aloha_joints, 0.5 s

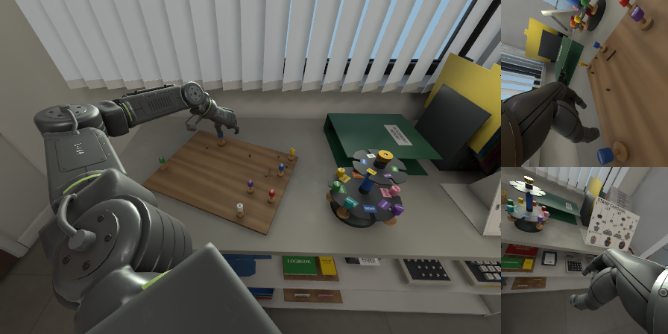R joints 81 93 -75 126 94 -55 24, 423 -299 203, -7 26 -96, 97 25 0, 26, tips 13 13 104, 13 66 106, 5 37 62, -8 34 56, -18 33 50. L joints 110 96 -119 83 117 -44 -79, 454 589 111, 29 30 -91, -72 69 0, 26, tips 13 -13 105, 12 -66 105, 5 -36 62, -8 -34 56, -18 -33 50. Torso joints 640. Base. Head 49 45. Camera 105 62 553, 46 54 -70, 76 -65 0
[1.919, 1.680, -2.073, 1.441, 2.035, -0.774, -1.374, 0.32, 0.013, -0.013, 0.105, 0.012, -0.066, 0.105, 0.005, -0.036, 0.062, -0.008, -0.034, 0.056, -0.018, -0.033, 0.050, 1.416, 1.615, -1.312, 2.201, 1.642, -0.957, 0.421, 0.32, 0.013, 0.013, 0.104, 0.013, 0.066, 0.106, 0.005, 0.037, 0.062, -0.008, 0.034, 0.056, -0.018, 0.033, 0.050, 0.640, 0.000, 0.000, 0.000, 0.857, 0.780]

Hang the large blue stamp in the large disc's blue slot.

[1.845, 1.528, -2.151, 1.052, 2.428, -0.839, -1.767, 0.33, 0.013, -0.013, 0.105, 0.012, -0.066, 0.105, 0.005, -0.037, 0.062, -0.008, -0.034, 0.055, -0.018, -0.033, 0.050, 1.416, 1.616, -1.311, 2.202, 1.642, -0.958, 0.421, 0.32, 0.013, 0.013, 0.104, 0.013, 0.066, 0.106, 0.005, 0.037, 0.062, -0.008, 0.034, 0.055, -0.018, 0.033, 0.050, 0.640, 0.000, 0.000, 0.000, 0.855, 0.780]
